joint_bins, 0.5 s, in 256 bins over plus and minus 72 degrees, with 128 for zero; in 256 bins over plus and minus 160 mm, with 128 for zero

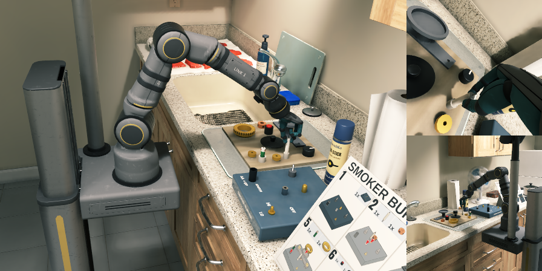R joints 14 16 14 108 -8 19 5, 545 6 997, 0 0 -100, 100 1 0, 2, tips 13 28 104, 13 49 105, 5 36 61. Torso joints 565. Base. Camera 7 -1032 1611, 21 86 -47, 97 -22 4

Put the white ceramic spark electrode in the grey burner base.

130 124 130 125 131 135 125 0 128 130 128 129 126 127 128 128 125 128 128 128 128
